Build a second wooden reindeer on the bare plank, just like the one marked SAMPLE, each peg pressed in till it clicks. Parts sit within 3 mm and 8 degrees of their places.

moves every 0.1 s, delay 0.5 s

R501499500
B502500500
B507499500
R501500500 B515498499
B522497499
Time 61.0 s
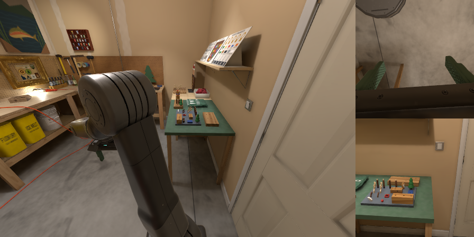C527 R417617362500600500400500499110e473516303

B529496499
B536495499
B542495498
B548494498
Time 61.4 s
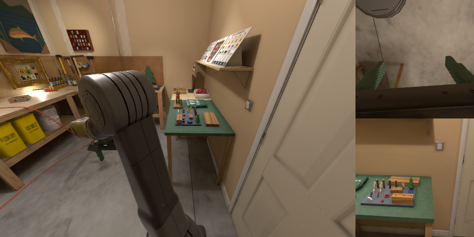C527 R417617363500600500400500499110e473516303

B553493498
B557492498
B561492497
B565491497
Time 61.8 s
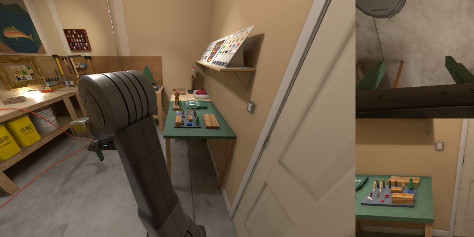C527 R417617363500600500400500499110e473516303

B567491497
B569491497
B570491497
B571491497
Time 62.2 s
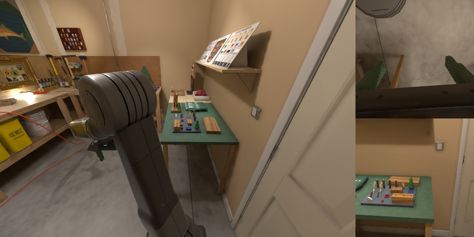C527 R417617363500600500400500499110e473516303

B570491497
B569491497
B567491497
B565491498
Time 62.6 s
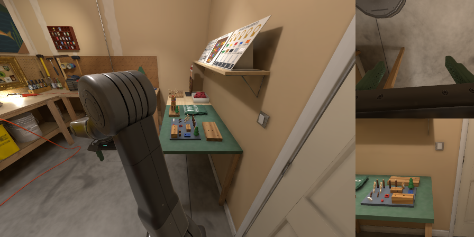C527 R417617362500600500400500499110e473516299

B561492498
B557492498
B552493497
B547494498
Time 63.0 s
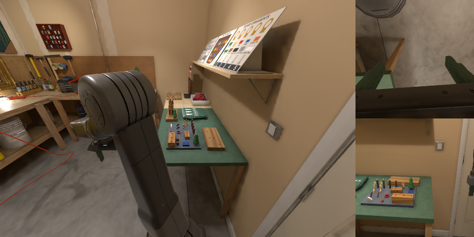C527 R417617362500600500400500499110e473516299

B542495498
B536495499
B529496499
B521497499
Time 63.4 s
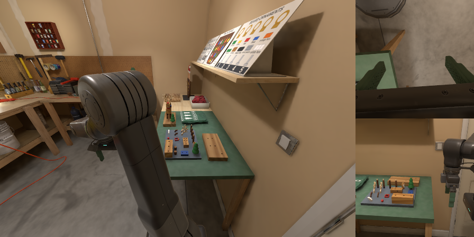C528 R417617362500600500400500499110e473516299

B514498499
B507499500
hold
hold
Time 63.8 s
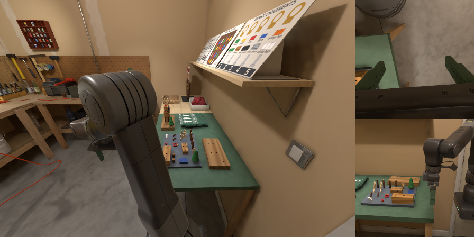C528 R417617362500600500400500499110e473516301

R506498502500500500460
R514497507500500500460
R525494514500500500460
R534491520
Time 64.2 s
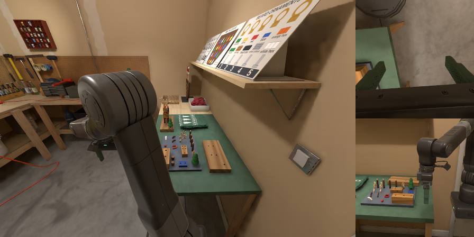C528 R417617362500600500400500499110e473516302

R541490524500500500460
R545489526500500500464
R547489526
R546489526
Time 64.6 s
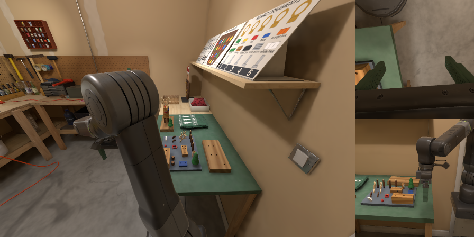C527 R421616365500600500400500499098e475516303

R546489526
R546489527
R546489527
R546489526
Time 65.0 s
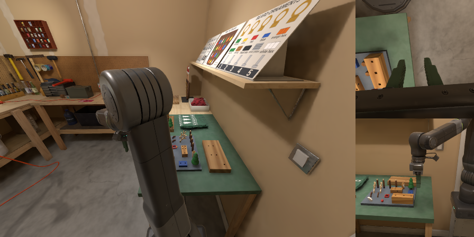C527 R439612375500600499400500499034e481514303

R546489526
R546489526
R546490527
R546490526
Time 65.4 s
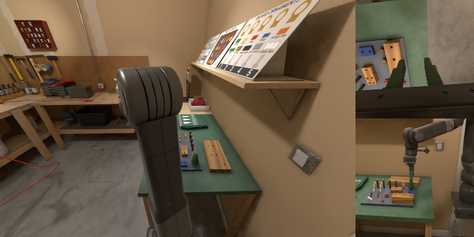C527 R462607388500600499400500499034e487514306

R545489526
R545489526
R545489526
R546489526
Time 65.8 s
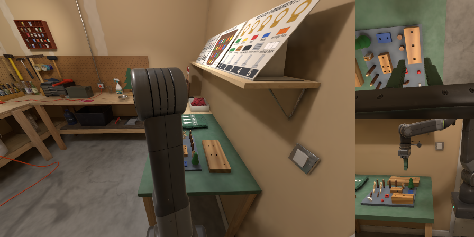C527 R482602400500600499400500499034e490515312

R546490526
R545491525
R541492523
R537493521
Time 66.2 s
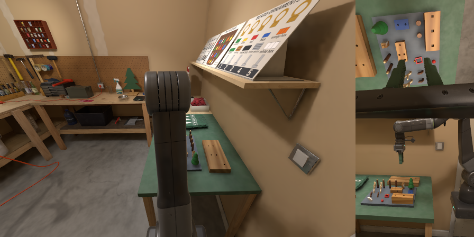C527 R499598410500600499400500499034e493517319

R527497515
R516500508501500500500
R506500502
hold
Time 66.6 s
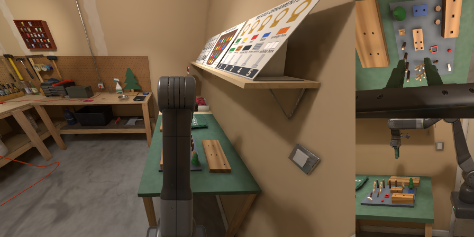C528 R519594421500600499400500499034e499522330

hold
hold
hold
R499499499
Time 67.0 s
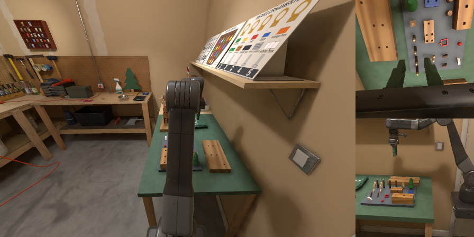C528 R529593427499600500400499499034e503526338

hold
R499498499
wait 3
R500504499
R500510499
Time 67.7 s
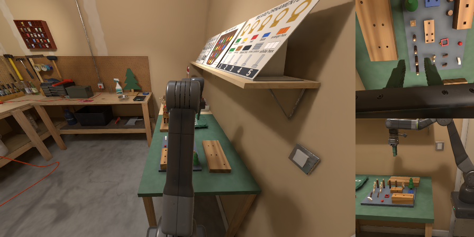C528 R529593427500600500400500499034e504526338

R500519499
R500526500
R500531500
R500533500
R500533500
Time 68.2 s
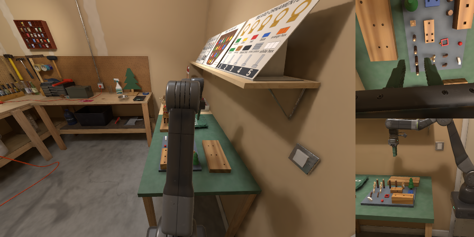C528 R529594427500600500400500499034e504526338

R500534500
R500534500
R500533500
R500534500
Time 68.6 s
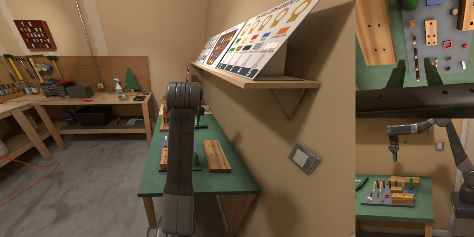C528 R529607427500600500400500499034e504527340

R500534500
R500534500
R500533500
R499534499
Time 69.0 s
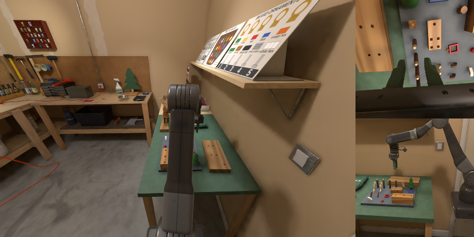C528 R530624428500600500400500499034e504531346

R499533499
R500532499
R500528499
R500521499
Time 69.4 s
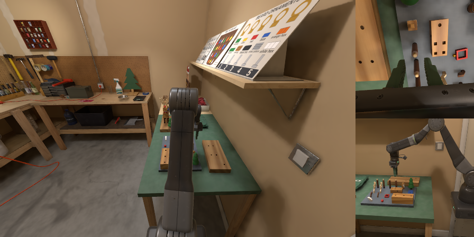C528 R530637428500600500400500499034e505534350

R500512499
R500505499
hold
hold
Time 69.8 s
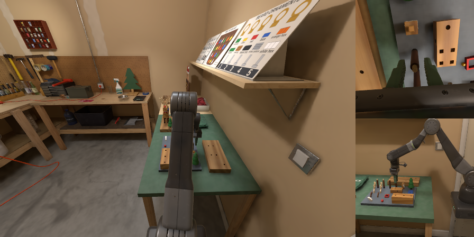C528 R530652428500600500400500499034e506539356

R499499499500499499466
hold
R499499499500500500500
R500499499
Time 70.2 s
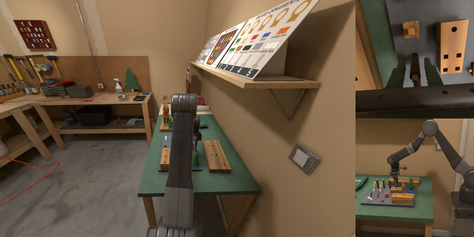C528 R530657428500600500400500499034e506542359

hold
hold
hold
hold
R500494499
